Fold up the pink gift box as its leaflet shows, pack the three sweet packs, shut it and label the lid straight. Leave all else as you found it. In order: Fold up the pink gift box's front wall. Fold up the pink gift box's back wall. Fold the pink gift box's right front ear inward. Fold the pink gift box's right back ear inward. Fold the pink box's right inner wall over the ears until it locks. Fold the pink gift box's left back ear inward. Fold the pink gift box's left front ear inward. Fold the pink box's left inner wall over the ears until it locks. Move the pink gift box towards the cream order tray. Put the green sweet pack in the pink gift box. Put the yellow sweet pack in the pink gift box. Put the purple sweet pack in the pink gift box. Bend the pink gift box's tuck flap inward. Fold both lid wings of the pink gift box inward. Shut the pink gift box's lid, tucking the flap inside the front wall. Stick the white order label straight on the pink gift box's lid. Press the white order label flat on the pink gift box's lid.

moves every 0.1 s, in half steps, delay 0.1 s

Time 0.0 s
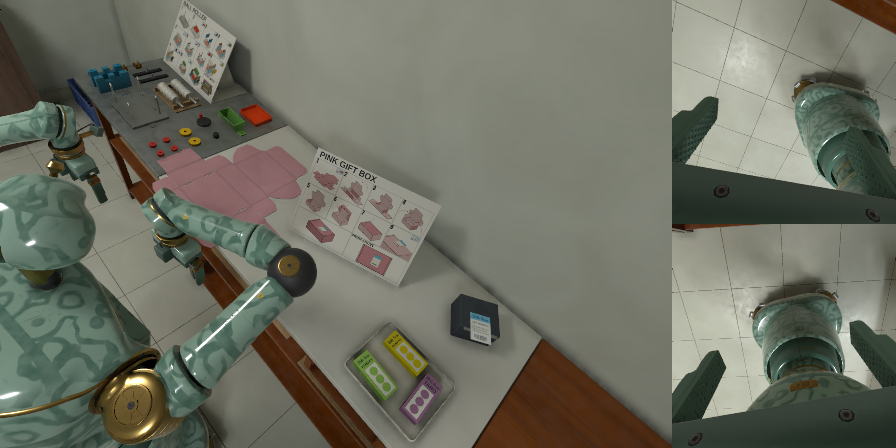C550 R438700372500600501580501441110e503643340 L363697424501600499581499441110e296667413

hold
R498492498e497484495 L498492498
R498476498e491458486 L498476498e500484498
R498460498e486436479 L498460498502500498500e500470498
R498456498e487432477 L499454496e502462498
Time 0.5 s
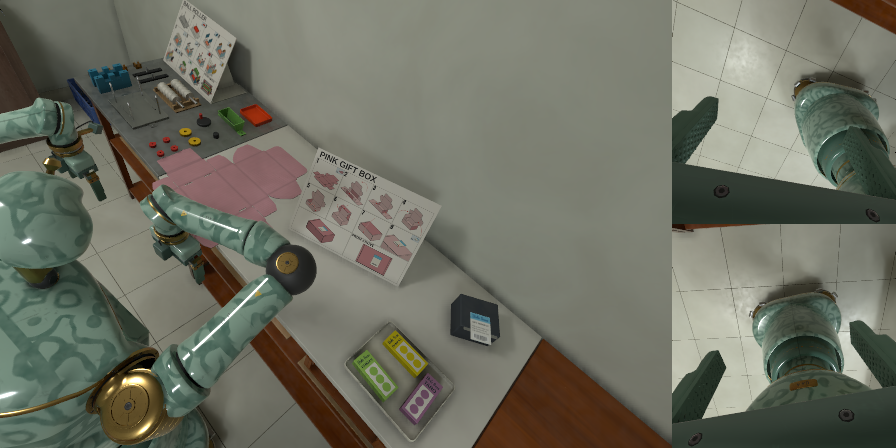C550 R438695372500600501580501441110e502635337 L363692424501600500581499441110e296664412

R500464498e490446481 L500462498500500500500e504466501
R503476503e493462486 L503476503e505474503
L503494503e502488500
hold
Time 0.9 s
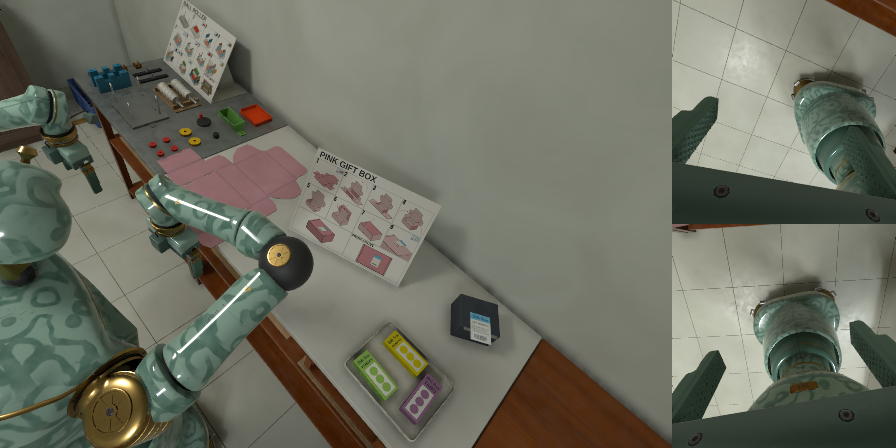C550 R438690372500600501580501441110e500627335 L363687424501600500581499441110e297658412

hold
L498498498500500500500
hold
B501502499
L500498500 B503508497
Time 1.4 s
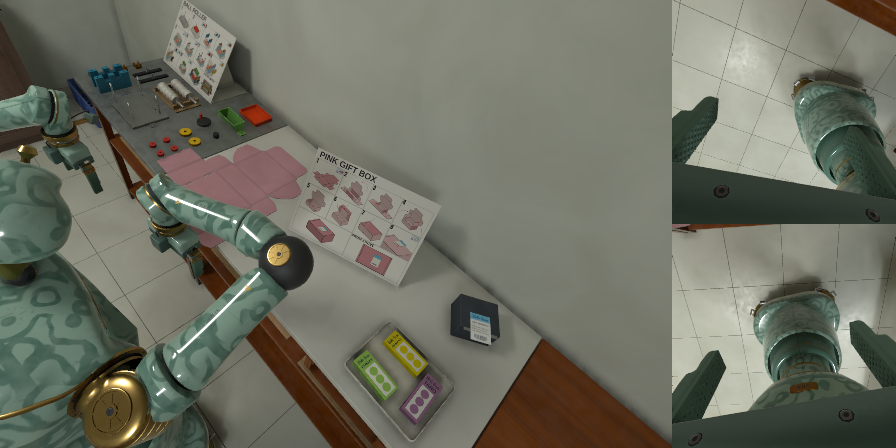C550 R438690372500600501580501441110e500627335 L363687424501600500581499441110e297658413

B506519495
B509530491
B512540488
B515548485
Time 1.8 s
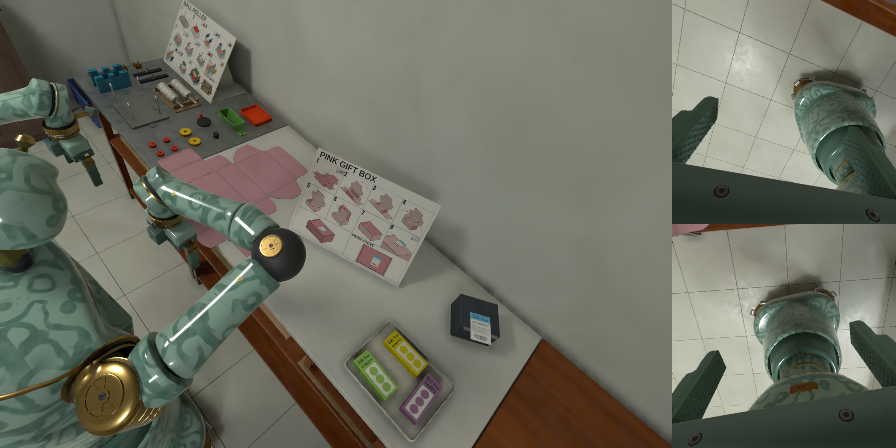C550 R433690380500600501579501439110e494627342 L359687435501600500579499439110e292659424

B517554484
R500500500 B520560481
B521563480
B521566480
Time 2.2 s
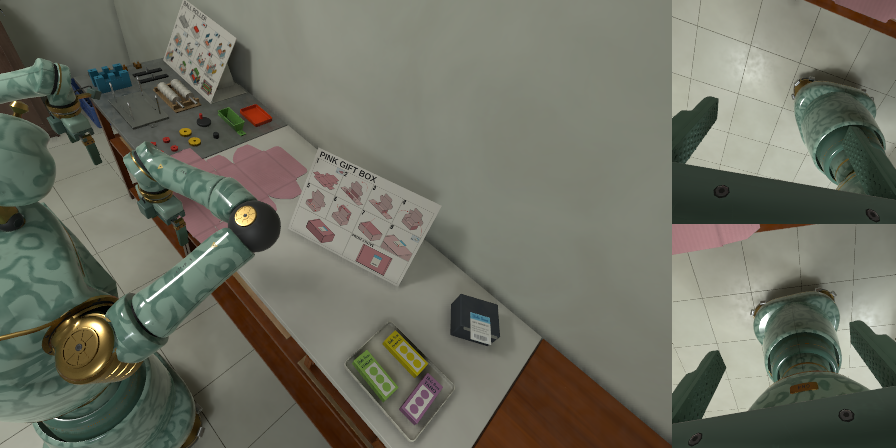C550 R422690399500600501576501435110e481627357 L351687457501600499576499435110e284659450

B521566480
B521564480
B520560482
B518555484
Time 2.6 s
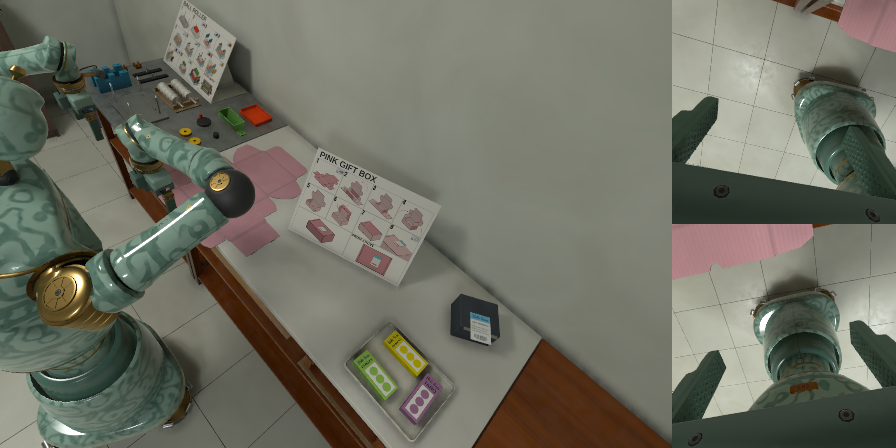C550 R411690420500600501572500430110e468627375 L344687482501600499572499431110e277659479

B515547486
B512539488
B509529491
B506519494
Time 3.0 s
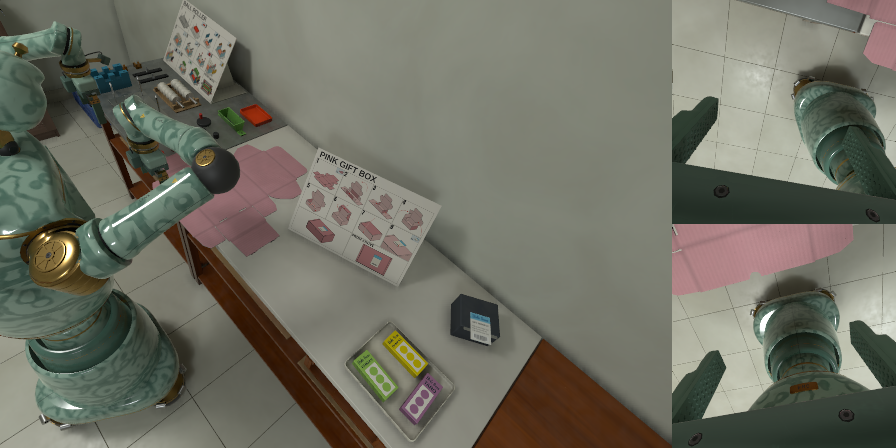C550 R406690432500600501569500428110e461627384 L340687497501600499570499428110e273659494

B503509497
hold
hold
hold
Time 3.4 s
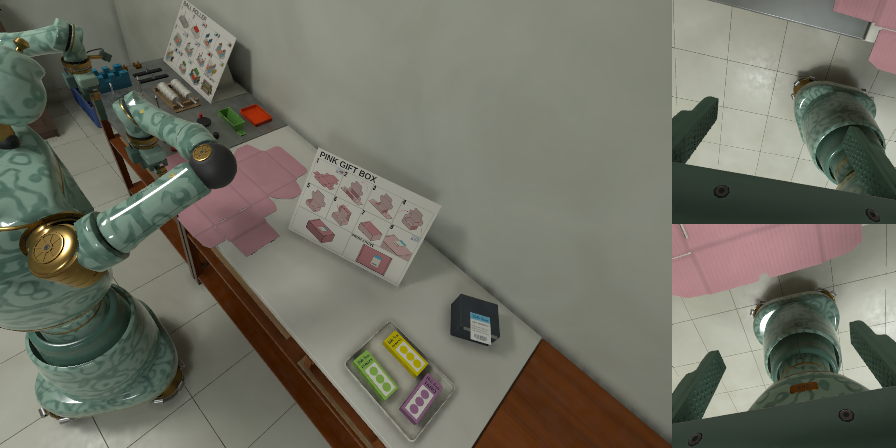C550 R405690435500600501569501427110e459627388 L340687500501600499569499428110e272658499

hold
hold
R498500498
R492500498499502504500
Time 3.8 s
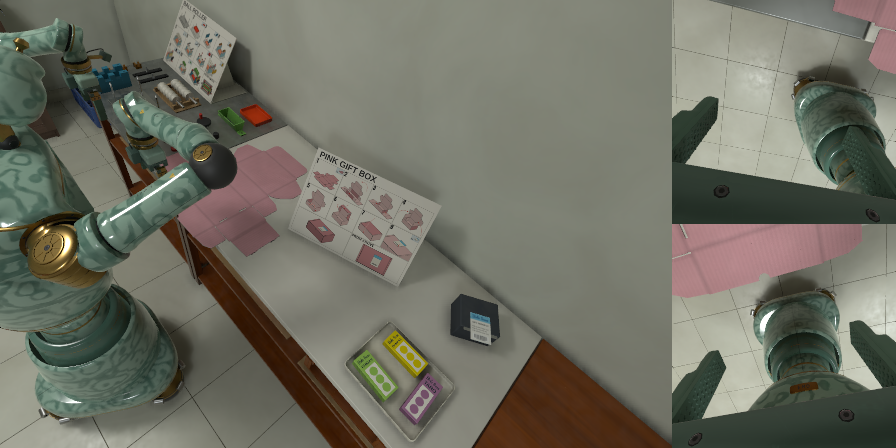C550 R405690435500600501569501427110e459627388 L340687500501600499569499428110e272658499

R482502500499504512500e500502500
R469502500498508518500e502502498
R462500498497512524500e502506500
R451498498498516530500e504510499
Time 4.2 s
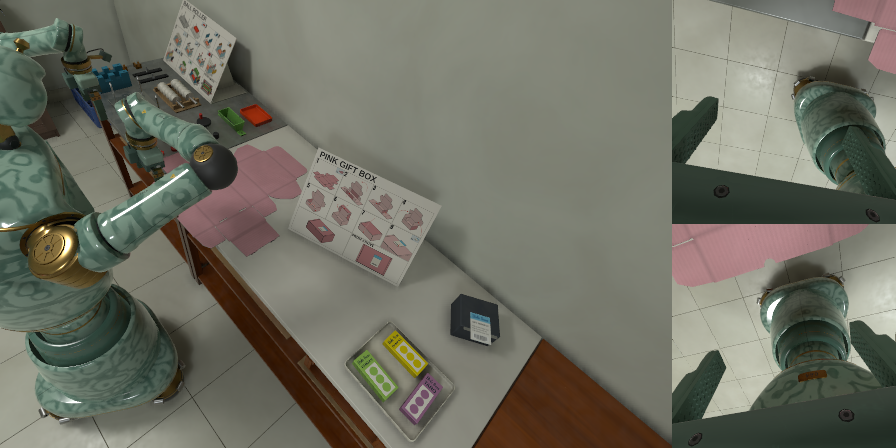C550 R399691435488599500564507424110e459628388 L340687500501600499569499428110e272659499

R441496499496520536500e507510497
R432490504493526541500e506514499
R423480508491532549500e510516500
R417470513488538555500e511516498
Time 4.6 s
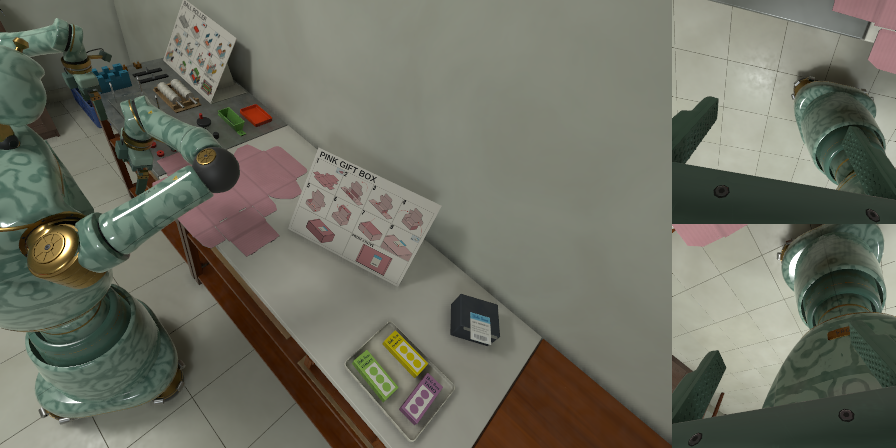C550 R387690435465594500549518415110e460630388 L340687500501600499569499428110e272658499

R418456519483544562500e509516498
R422444530478552565500e511520496
R431434544475558568500e511522496
R444426560470564571500e511522496
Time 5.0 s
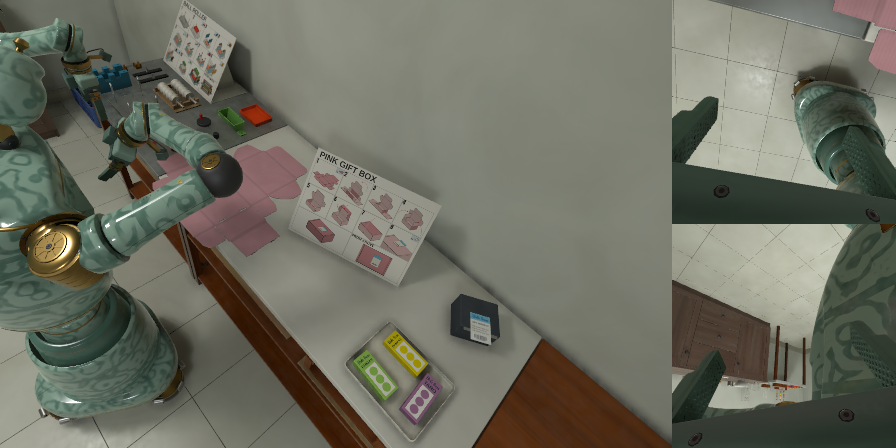C550 R369678442426566509503517402110e462633387 L340687500501600499569499428110e272658499

R463420576463572576500e513526495
R489420590457576577500e513530495
R515428601451580577500e513530495
R544444608447582574500e511530496
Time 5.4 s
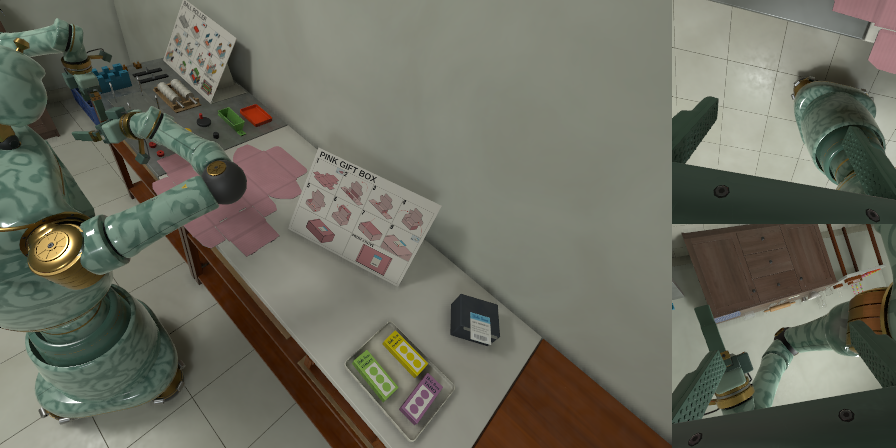C550 R366662459413528540453475415110e464638387 L340687500501600499569499428110e272658499

R572468610445584574500
R596492607443586576500e509528496
R615522594440586571500e509530496
R627550577439586565500
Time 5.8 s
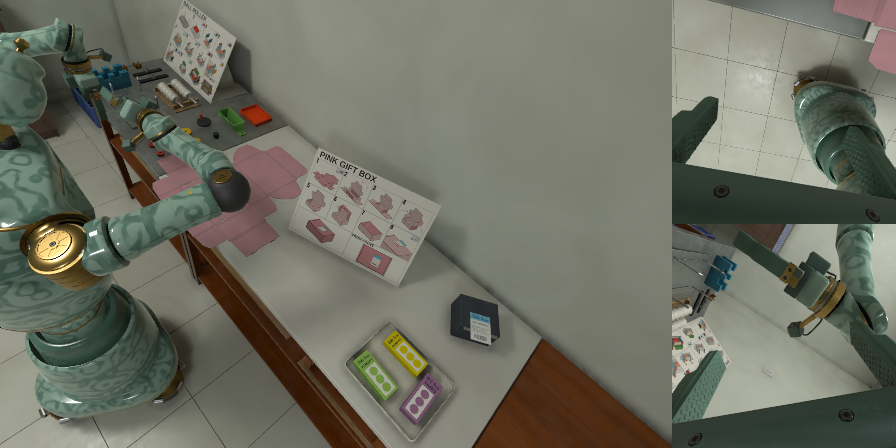C550 R384660481439513578446421471110e466644386 L340687500501600499569499428110e272658499

R635576556438588560500
R633592529439586554500
R626606503440582548500e508524493
R615614478444578541500e508526493
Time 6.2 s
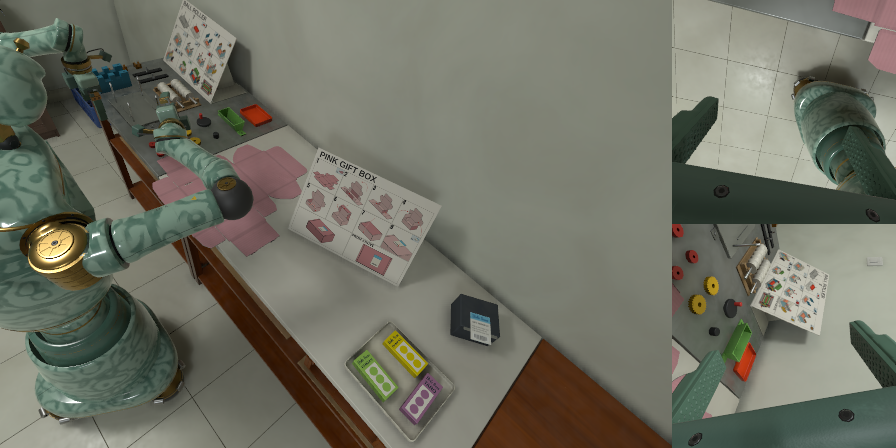C550 R411678489483535592486407533110e468648384 L340687500501600499569499428110e272658499

R601614458445574535500e505526497
R586608441447570529500e502522498
R569598429450564524500e502518500
R556586422453556518500e502516498
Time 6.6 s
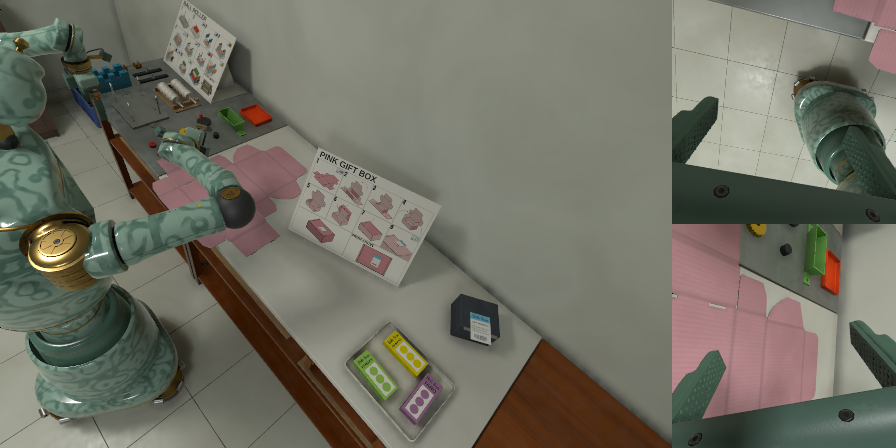C550 R429700478513567573530427561110e469653383 L340687500501600499569499428110e272658499

R546576420456550513500e500516500
R535560426461542510500e500514500
R523550429466536507500e500512502
R517538438471530504500e500510502
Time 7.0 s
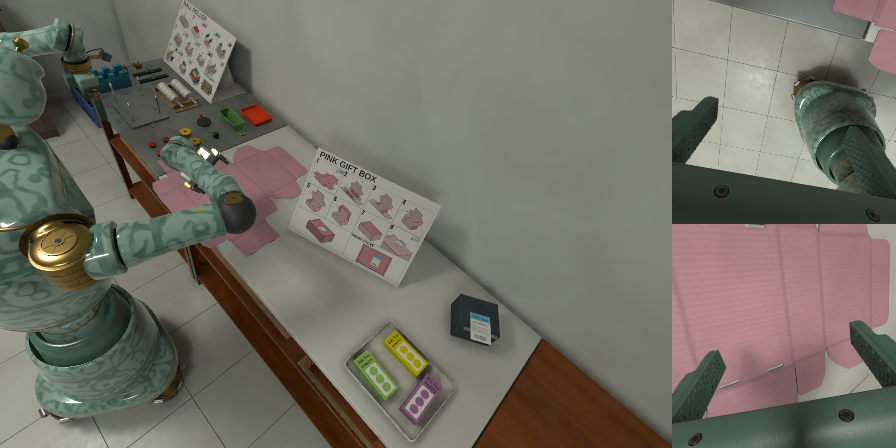C550 R437714463525585546556448565110e469657383 L340687500501600499569499428110e272659499

R513528450475524503500e500508502
R509520459481518502500e500508502
R506514473487512501500e500504502
R503506484492506500500e500502500
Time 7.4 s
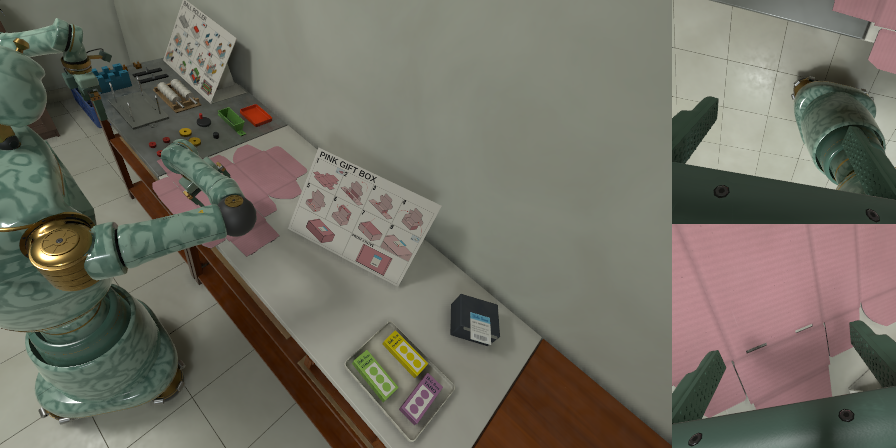C550 R439719455529591531565458563110e469658383 L340687500501600499569499428110e272659499

hold
R498500498
hold
hold
